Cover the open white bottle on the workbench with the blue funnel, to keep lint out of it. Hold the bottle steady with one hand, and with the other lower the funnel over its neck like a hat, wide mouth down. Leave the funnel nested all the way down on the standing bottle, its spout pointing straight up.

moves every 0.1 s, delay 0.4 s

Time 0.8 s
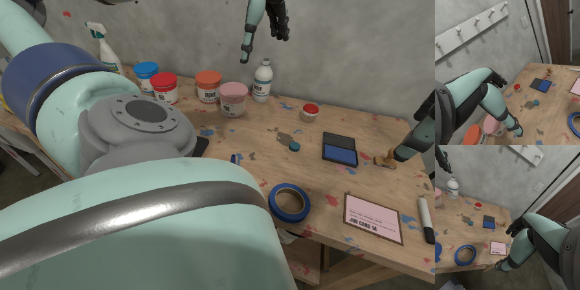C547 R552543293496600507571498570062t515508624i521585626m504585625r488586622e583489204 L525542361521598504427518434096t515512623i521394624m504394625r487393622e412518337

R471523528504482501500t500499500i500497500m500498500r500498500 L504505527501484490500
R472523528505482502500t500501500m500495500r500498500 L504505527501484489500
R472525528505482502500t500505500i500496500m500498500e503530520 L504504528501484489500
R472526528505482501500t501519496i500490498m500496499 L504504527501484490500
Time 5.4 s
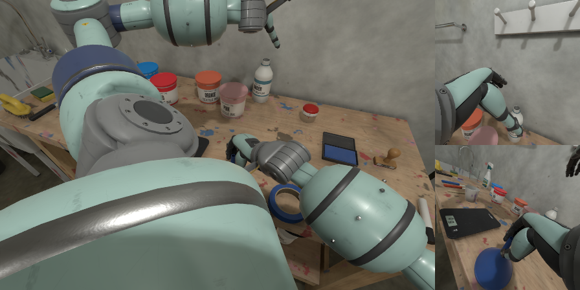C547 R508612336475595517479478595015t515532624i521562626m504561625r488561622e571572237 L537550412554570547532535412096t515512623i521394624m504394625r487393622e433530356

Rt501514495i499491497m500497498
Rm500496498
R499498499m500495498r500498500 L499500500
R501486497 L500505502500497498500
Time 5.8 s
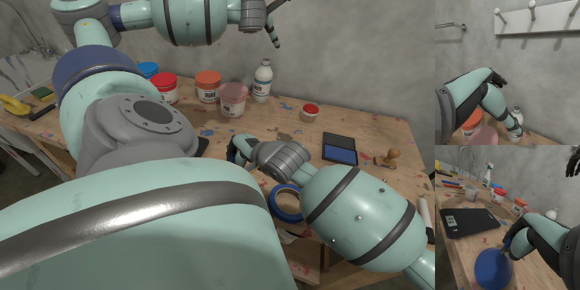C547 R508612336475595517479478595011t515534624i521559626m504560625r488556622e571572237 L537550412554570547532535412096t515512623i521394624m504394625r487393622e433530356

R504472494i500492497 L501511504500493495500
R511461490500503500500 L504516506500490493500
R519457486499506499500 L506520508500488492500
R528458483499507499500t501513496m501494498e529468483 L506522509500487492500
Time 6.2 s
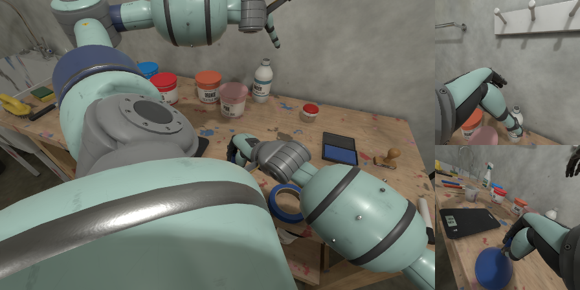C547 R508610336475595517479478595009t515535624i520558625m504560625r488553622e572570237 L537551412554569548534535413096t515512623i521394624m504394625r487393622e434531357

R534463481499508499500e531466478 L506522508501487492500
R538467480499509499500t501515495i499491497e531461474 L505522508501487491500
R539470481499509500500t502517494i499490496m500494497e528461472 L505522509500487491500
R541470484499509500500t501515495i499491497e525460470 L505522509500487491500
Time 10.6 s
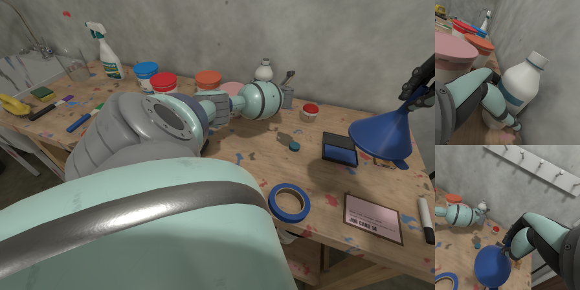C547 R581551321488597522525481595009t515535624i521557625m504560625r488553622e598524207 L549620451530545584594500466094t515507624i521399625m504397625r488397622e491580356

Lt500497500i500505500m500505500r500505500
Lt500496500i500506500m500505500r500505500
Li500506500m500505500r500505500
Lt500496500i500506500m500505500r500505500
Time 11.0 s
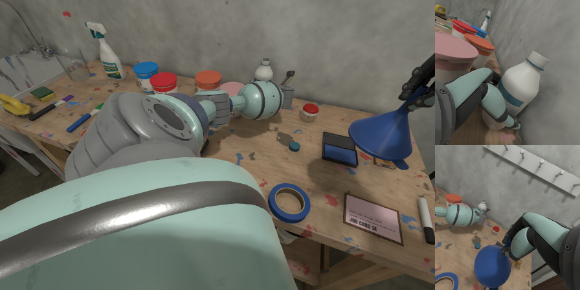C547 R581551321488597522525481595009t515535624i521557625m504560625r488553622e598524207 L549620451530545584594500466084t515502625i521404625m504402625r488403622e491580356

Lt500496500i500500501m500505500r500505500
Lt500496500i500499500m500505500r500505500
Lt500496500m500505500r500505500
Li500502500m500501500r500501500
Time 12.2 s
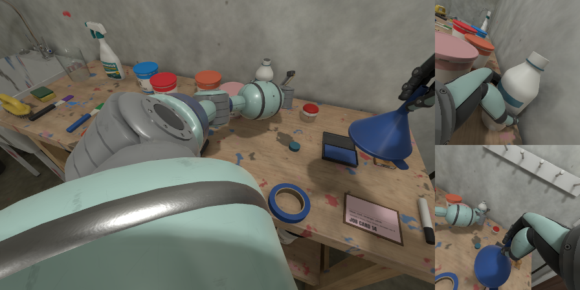C547 R581551321488597522525481595009t515535624i521557625m504560625r488553622e598524207 L550619450530546584594500466066t514493624i521413625m504411625r487411621e491580356

L517490451500508500500e503524485
L514498448500513499500e494531482
L510499448500517499500e487531481
L506498448500518500500e483529481
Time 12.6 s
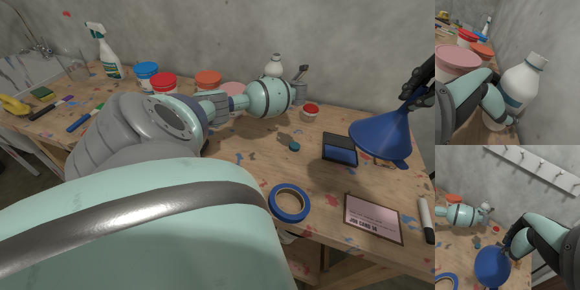C547 R581551321488597522525481595009t515535624i521557625m504560625r488553622e598524207 L558609438532545583593500464066t514493625i521414626m504412626r487412622e489582355

L504498447500519500500e481521485
L502499446500519499500e479511492
L500498447501519499500t503479499m500508499e479503497
L499500447500519500500e480500498
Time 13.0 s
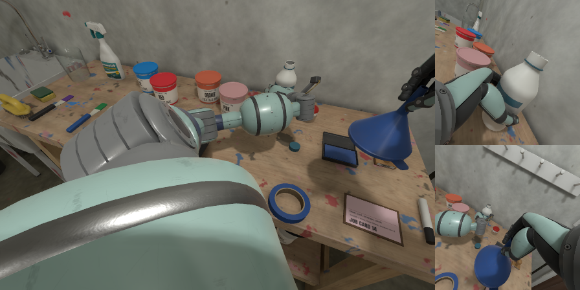C547 R581552321488597522525481595009t515535624i521557625m504560625r488553622e598524207 L564609416549546574583500444066t514493625i521414626m504412626r487412622e479594348

L499500448500519500500
L499500447500520500500e484508490
L498500447500519500500
L498500448500519500500
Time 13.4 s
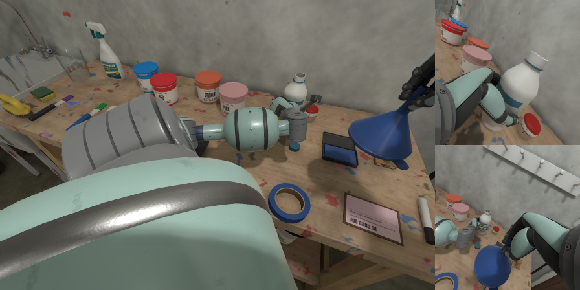C547 R581551321488597522525481595009t515535624i521557625m504560625r488553622e598524207 L566609393568545557564500424066t515493625i521414626m504412626r487412622e466596347

R497499500 L498500449500519499500e491499498
R493499509 L498507453500516499500e495502497
R487500520t500510496i500495498m501494497 L499514460500512500500e501508493
R481501531 L500518472499506500500e507514488
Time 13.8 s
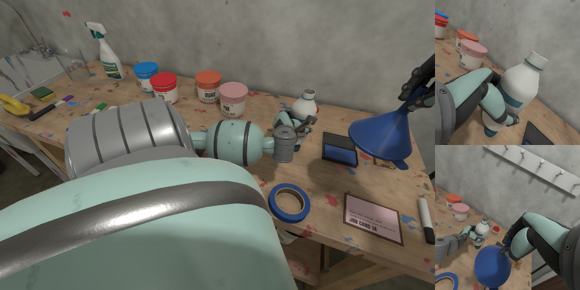C547 R581552321488597522525481595009t515535624i521557625m504560625r488553622e598524207 L566609370581546536540500408066t515493625i521414626m504412626r487412622e455596344

R478503537e478493538 L500520481e510517487
R476506539t500513496i499494498e473486538 L499517488500501500500
R479509536t501516495i499493498m500494497e473495537 L499511492
R482513529t501518494i499492497m500493497 L498504496
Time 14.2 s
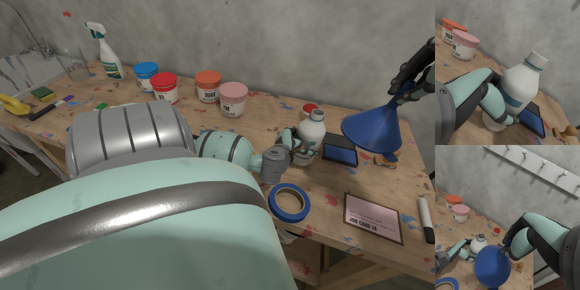C547 R577552329488597522525481595009t515534624i521557625m504560625r488553622e594523215 L567614353587545521524500403066t515493625i521414626m504412626r487412622e451598342

R487518520i499491497m500492497
R492517512t501514495i499492497 L498502499
R496513506t500511497i499494498m501493497 Lt500479498i499511499r500504500
R497506502
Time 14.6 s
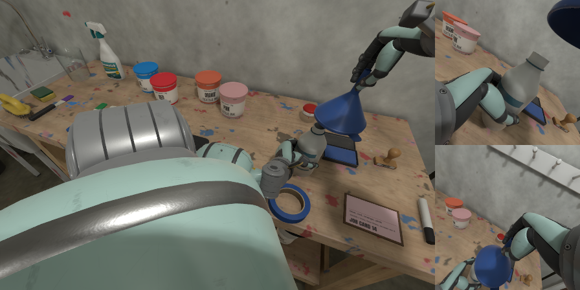C547 R569556345488597522525482595008t515536624i521557625m504560625r488553622e584519229 L568619349587545520523500403066t516493625i521414626m504412626r488412621e452601339

hold
Rt501512496i500495498
R498500499 Lt498478498
R498502499
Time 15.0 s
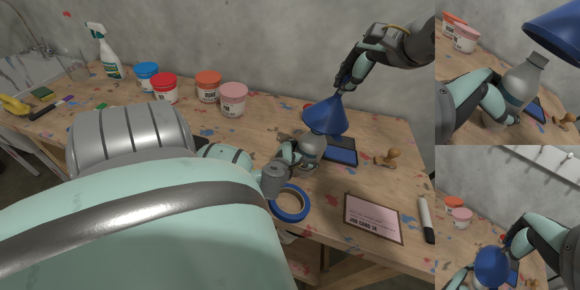C547 R568562349488597522525481595009t514535624i520557625m504560625r488553622e581522233 L567619349587545520523500403066t517494625i521414625m504413625r488413621e452601339

R496511499497500500500
R494520500495500500500
R493526500494500500500
R494528500495500499500 Lt497478498m501507499
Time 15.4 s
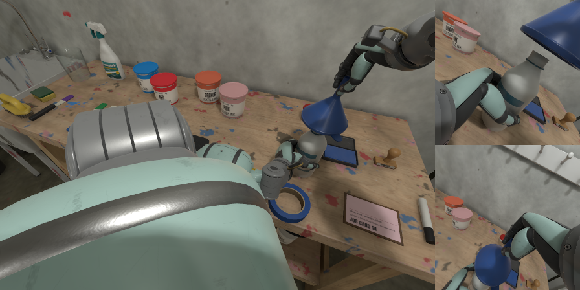C547 R568562349488597522525481595008t514535624i521557625m505560625r488553622e581522233 L568619349587545520523500403065t517494625i521414625m504413625r488413621e452601339

R495525499
R496520499
R498514499
R498510499t501510497i500496499m500495498e500518503
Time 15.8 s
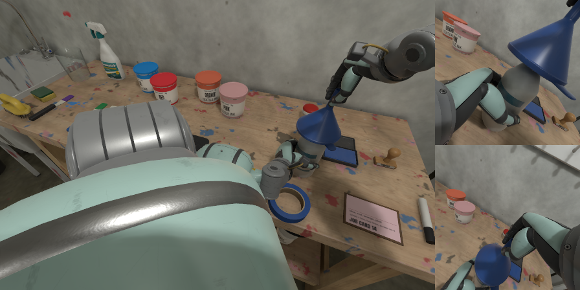C547 R566572349488598515525488596008t514535624i521557625m505560625r488553622e579526236 L568619349587545520523500403065t517494624i521414625m504413625r488413621e452601339

Rt500503499i500499499m500498499e500516503
Rt500499500i499500500m500501500
R499500499i499500500r500501500
Rt500499500i500501500m500501500r500502500
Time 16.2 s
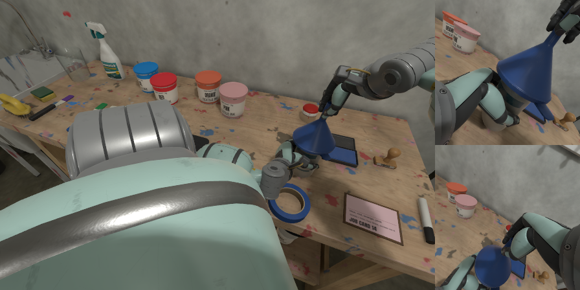C547 R565579349489598515525489596009t515535624i521557625m505560625r488553622e580530237 L568619349587545520523500403065t516494624i521414625m505413625r488413621e452601339

Rt500499500m500501500
Rt500499500i500502500m500502500r500502500
R498499499t500499500
Rt500499500i500501500r500502500
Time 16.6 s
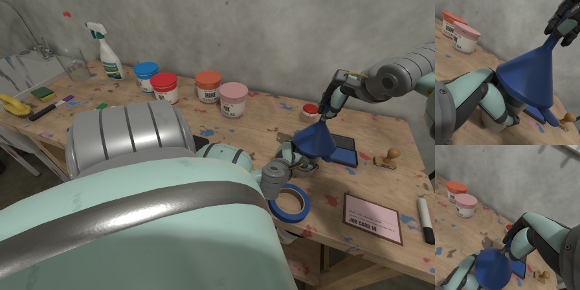C547 R565580349489598515525489596012t514533624i521558625m504562625r488554622e580531237 L568620349587545520523500403065t515494624i521414625m505413625r488413621e452601339

Rt500495500i500506500m500504500r500508500
Rt501494500i500508500m500506500r500508499
Rm500504500r500509500
Rr500507500
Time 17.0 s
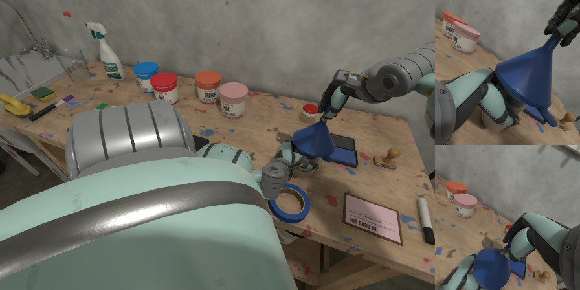C547 R565580349489598515525489596015t514532624i521560625m504563625r488556622e580531237 L568620349587545520523500403065t515494624i521414625m505413625r488413621e452601339

hold
R498498499t500499500i500501500m500501500r500503500
R498490499t500495500i500504500m500504500r500505500
R498480499t500492500i500508500m500507500r500508500
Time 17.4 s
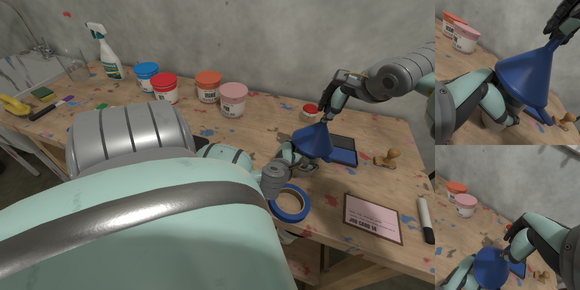C547 R565580349489598515525489596027t515526624i521568625m504568625r488566621e580531237 L568620349587545520523500403065t515494624i521414625m505413625r488413621e452601339

R498471499t500492500m500507500r500507500
R497468498t500495500
R496469494
R496473489
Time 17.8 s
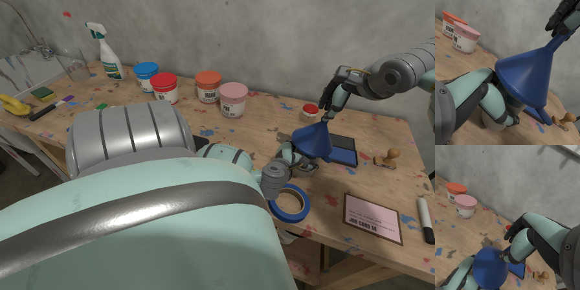C547 R565576349489598515525489596035t515522624i521572625m504572625r488572622e580529237 L568620349587545520523500403065t515494624i521414625m505413625r488413621e452601339

R494480478
R491487468
R489493463
R489496464
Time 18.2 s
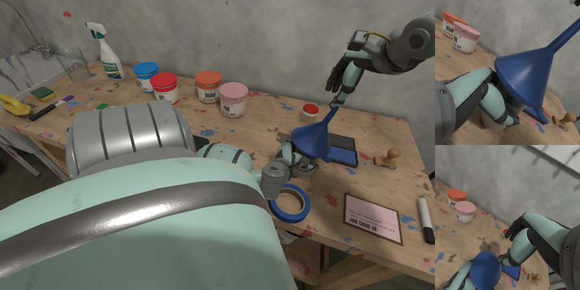C547 R565563347489598515525489596044t515517624i521576625m504576625r488576622e580522235 L568620349587545520523500403065t515494624i521414625m505413625r488413621e452601339

R491498471
R493499481
R495500491
hold
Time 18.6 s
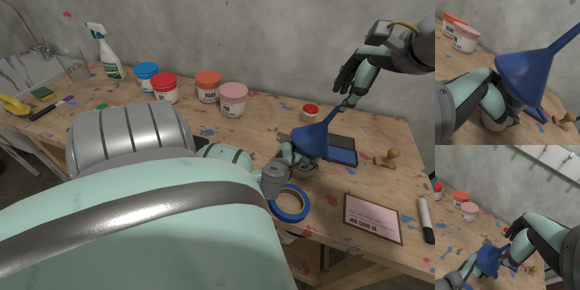C547 R561560333489598515525488596044t515517624i521576625m504577625r488576622e587517224 L568620349587545520523500403065t515494624i521414625m505413625r488413621e452601339

hold
Li499510500m499507499r501503500
hold
R504501506500500502500t500503500i500497500m500497500r500497500
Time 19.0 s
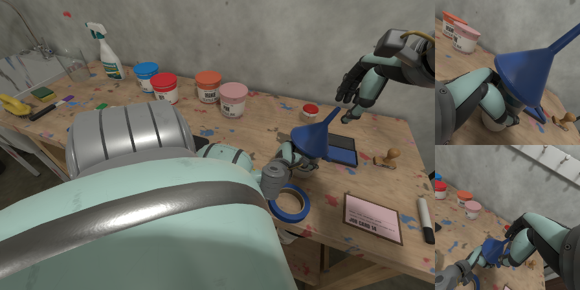C547 R560560328489598515525489596044t515517624i521576625m504577625r488576622e590516220 L568620349587545520523500403065t515494624i521414625m505413625r488413621e452601339

R513503517500499506500t500505500i500498500m500499500
R522506527500498509500t500501500i500499500m500499500r500499500
R527508534500498511500t500502500i500499500m500499500r500499500
R525514534500498511500t500499500e484529528
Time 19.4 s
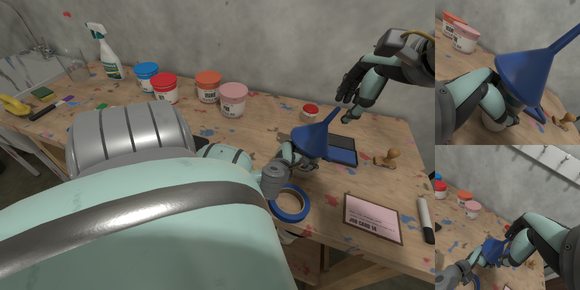C547 R561560329488598515526489596043t515518624i521575625m504576625r488576622e589517221 L568620349587545520523500403065t515494624i521414625m504413625r488413621e452601339

R516526528501499509500t500503500e483529528
R506533519501499505500t500500501m500499500r500499500
R496535508t500500501r500498500
R491529501t500504500i500497500m500498500r500496500
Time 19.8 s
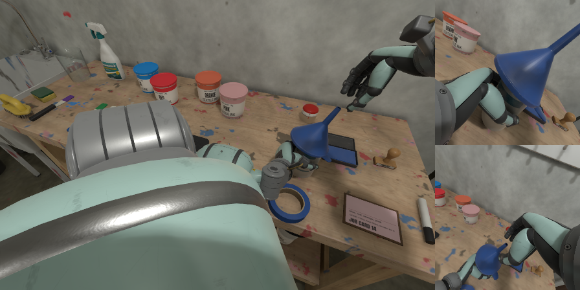C547 R571563342472595513524493597038t515520624i521573625m504574625r488574622e586526230 L567620349587545520523500403065t515494624i521414625m504413625r488413621e452601339

R491522499t500502499i500499500m500499500r500499500
R494513499t500504499i500497500m500496500r500497500
R496505499t500504499i500499500m500499500
Rt500508498i500497499m500498499
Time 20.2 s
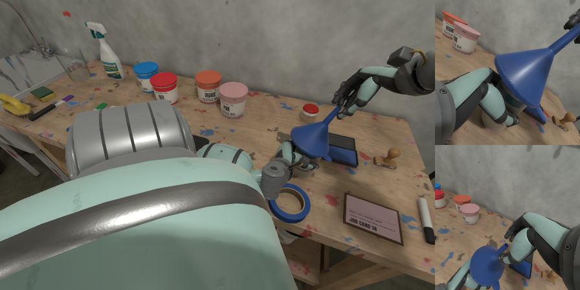C547 R571577347468594514523494597036t515521625i521572625m504573625r488572622e583535234 L568620349587545520523500403065t515494624i521414625m504413625r488413621e452601339

Rt500500501i500498500m500498500
Rt500501501i500495500m500495500r500497500
Rt500503501i500493501m500492501r500494500
Rt500509500i500490500m500490500r500491500
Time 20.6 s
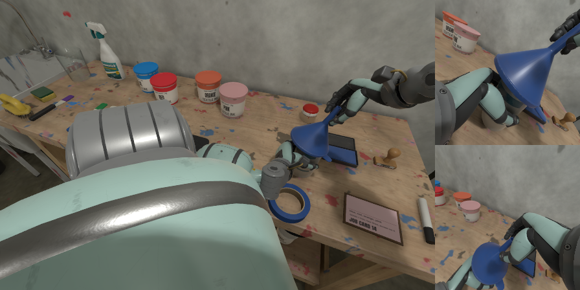C547 R570581348468594514523494597028t515527623i521570625m504570625r488569622e583537234 L568620349587545520523500403065t515494624i521414625m504413625r488413621e452601339

Rt500502500i501500500m499500500r500495500
Rt500507498i500497499m500498499r500495500
Rt501509497i500496498m500499499r500497500
R496498499500501496500t500507498i500495499
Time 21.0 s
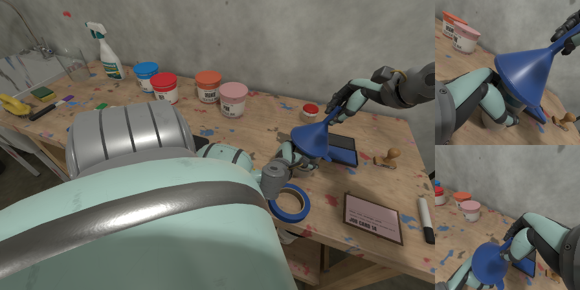C547 R570581348468594514523494597016t515531624i521562626m504562626r488563622e583537234 L568620349587545520523500403065t515494624i521414625m504413625r488413621e452601339

R491496499499500489500t500503500i500497500r500498500
R486494500498500483500
R485494501498500481500i500497499e488492511
R488496500499500484500t501505499i500496499r500499500e491500509
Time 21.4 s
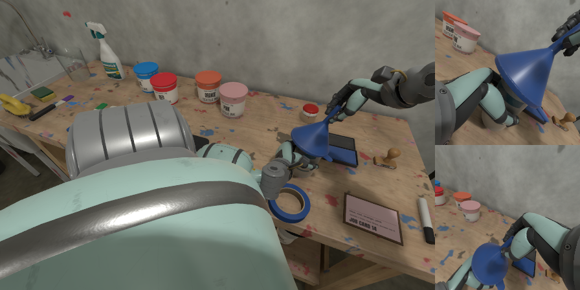C547 R570581348470594514524493597011t515535623i521562625m504561625r488558622e583536234 L568620349587545520523500403065t515494624i521414625m504413625r488413621e452601339

R493500499e495505506
R498502499 Lt500478498i500510500
R500501499
Rt501503499i500498499m500499500
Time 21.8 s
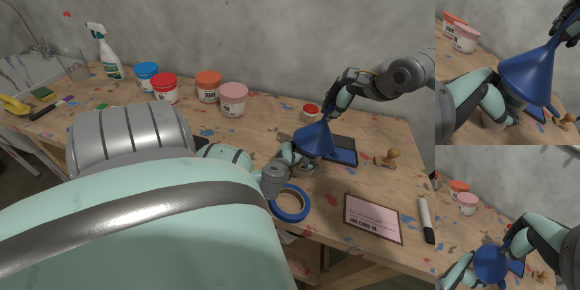C547 R566579348494599512521490597011t515535624i521561625m504561625r488557622e580529237 L568620349587545520523500403065t515494624i521414625m504413625r488413621e452601339

Rt500501500i500499500m500499500
Rt500499500i500501500m500501500r500501500
Rt500499500
Rt500499500i500501500m500502500r500502500
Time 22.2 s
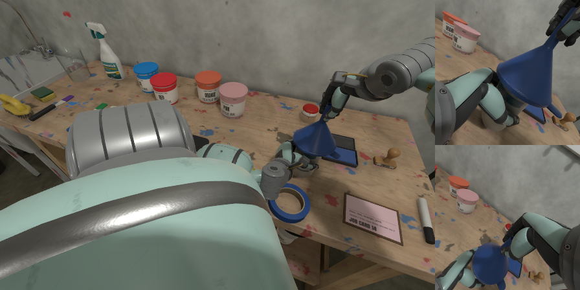C547 R566580348495599512521490597011t515535624i522561626m504561625r488556622e579529237 L567620349587545520523500403065t516494624i521414626m504413625r488413621e452601339

Rt500499500i500501500m500502500r500502500
Rt500496500i500505500m500505500r500505500
Rt500493500i500506500m500506500r500509500
Rt500493500r500510500
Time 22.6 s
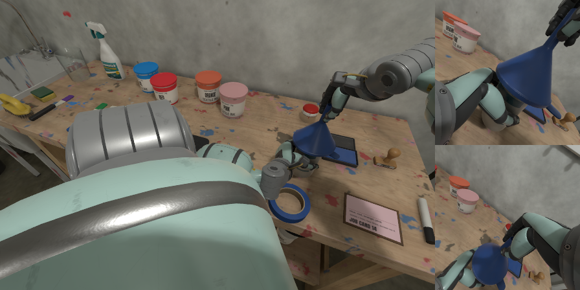C547 R566580348495599512521490597014t515533624i522563626m504562625r488557622e579529237 L568620349587545520523500403065t516494624i521414626m504413625r488413621e452601339

Ri499502500m500502500
Rr500503500
hold
R498495499t500498500i500502500m500502500r500502500
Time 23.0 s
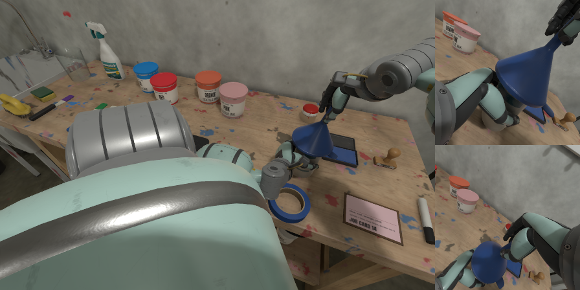C547 R566580348495599512521490597026t515527624i522568626m504568625r488566622e579529237 L568620349587545520523500403065t516494624i521414626m504413625r488413621e452601339

R498486499t500494500i500505500m500506500r500505500
R498477499t500492500i500507499m500508500r500508500
R498470499r500506500
R498467497i500503500
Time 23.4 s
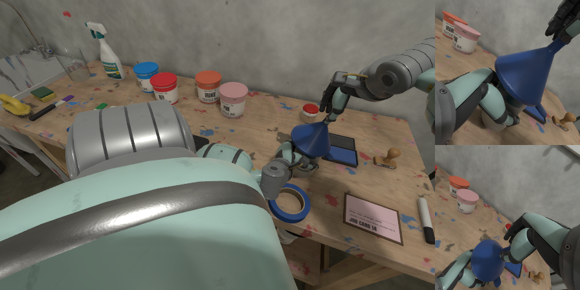C547 R566579348495599512521490597029t515525624i521569626m504569625r488569622e579529237 L567620349587545520523500403065t516494624i521414626m504413625r488413621e452601339

R496470493
R494476485
R491483473
R490489465
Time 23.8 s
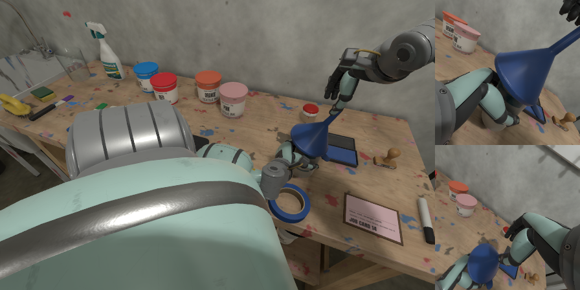C547 R566568348495599512521490597043t514518624i521576625m504576625r488577622e578523237 L568620349587545520523500403065t516494624i521414626m504413625r488413621e452601339

R489494463
R490497467
R492499475
R494500485
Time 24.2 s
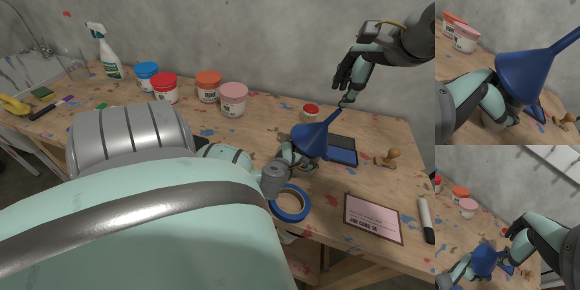C547 R564560338495599512521489597044t515517624i521576625m504577625r488577622e584516229 L568620349587545520523500403065t516494624i521414626m504413625r488413621e452601339

hold
hold
hold
hold
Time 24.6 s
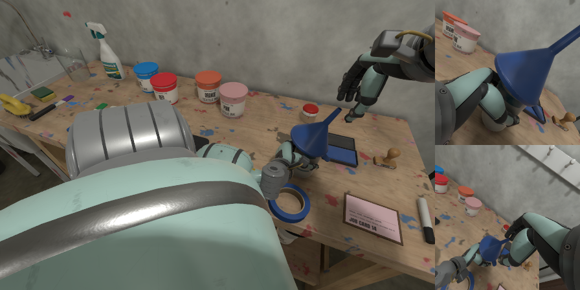C547 R561559327495599512521489597044t515517624i521576625m504577625r488577622e588514221 L568620349587545520523500403065t516494624i521414626m504413625r488413621e452601339

hold
hold
R499500500
hold
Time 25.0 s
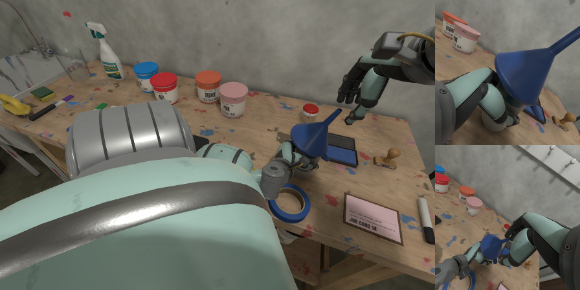C547 R560559327495599511521490597044t515517624i521576625m504577625r488577622e588514221 L568620349587545520523500403065t516494624i521414626m504413625r488413621e452601339

hold
R508502510502500504500t500502500i500498500m500499500r500498500
R518504521504500509500i500499500m500501500r500497500
R527508530505500513500t501507499i500497499m500499500
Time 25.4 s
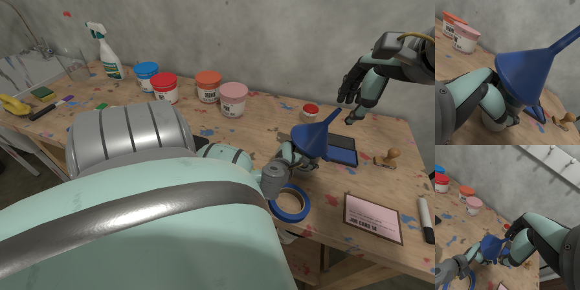C547 R561560327495599511521490597044t515517624i521576625m504577625r488577622e588514221 L568620349587545520523500403065t516494624i521414626m504413625r488413621e452601339

R528511533506500515500t500501500i500498500
R520522530505500513500t500501500i500499500m500500501
R509533522504500509500t500505500i500497500m500499500r500497500
R497535513t500500501i500499500m500499500r500498500
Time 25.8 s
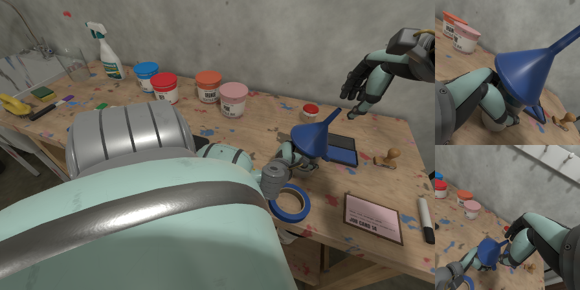C547 R567561335484597516522488597040t515520624i521574625m504577625r488574622e589522223 L568620349587545520523500403065t516494624i521414626m504413625r488413621e452601339

R491531506501500501500t500503500i500496500m500495500r500496500
R491523502i500497500m500495500r500497500
R493516500m500495500
R496508499t500502500m500499500
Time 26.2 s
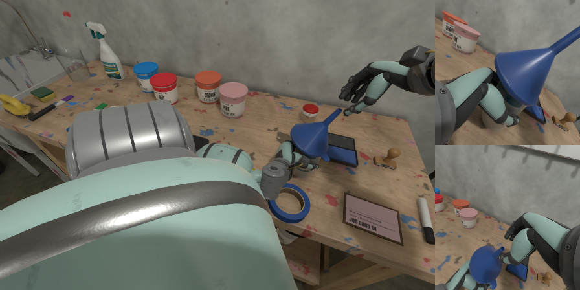C547 R572573345470593521524486596035t515524624i521572625m504575625r488572622e587536229 L567620349587545520523500403065t516494624i521414626m504413625r488413621e452601339

Rt500508498i500497499m500499499
R498499499t500501500i501500500m500499500
Rt500504499i500498500m500498500r500496500
Rt500497501i500501501m500500501r500498500
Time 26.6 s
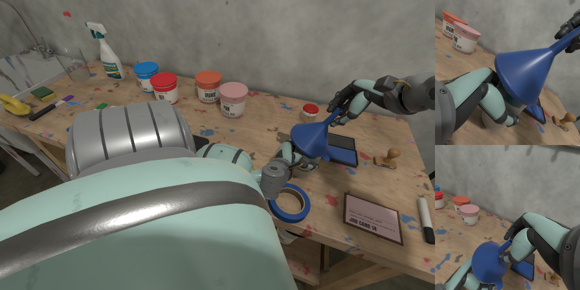C547 R570581346470593521524486596030t515525624i521569625m504570625r488569622e587540230 L568620349587545520523500403065t516494624i521414626m504413625r488413621e452601339

Rt500502500i500497500m500497500r500496500
Rt500505501i500494500m500494500r500495500 Lm501507499r499503500
Rt500509501i500491500m500490500r500495500
Rt500503500i500496500m500493500r500495500
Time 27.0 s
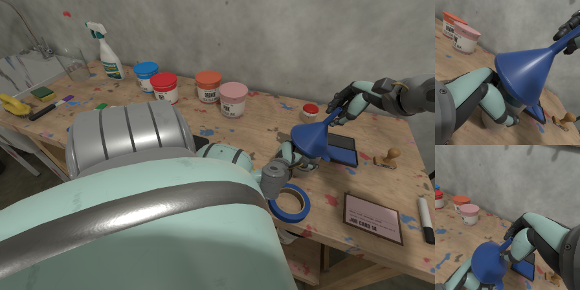C547 R570581346470593521524486596025t515529624i521567625m504569625r488567622e587540230 L568620349587545520523500403065t516494624i521414626m504413625r488413621e452601339

Rt500501500i500498500m500495500r500495500
Rt500505498i500497499m500500499r500494500
Rt501512497i500494498m500499499
Rt502518494i499490497m500497498
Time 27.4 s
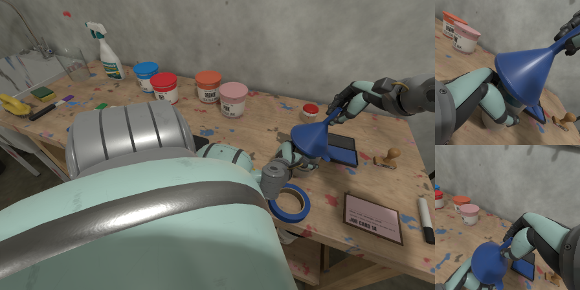C547 R570581346470593521524486596013t515533625i521562626m504561625r488561622e587540230 L567620349587545520523500403065t516494624i521414626m505413625r488413621e452601339

R497499499500500499500t502517494i499489496
R496497499499500497500i499488496
R495494500498500495500t502512496i499489496
R492493502497500490500t502509497i499491497m500498499
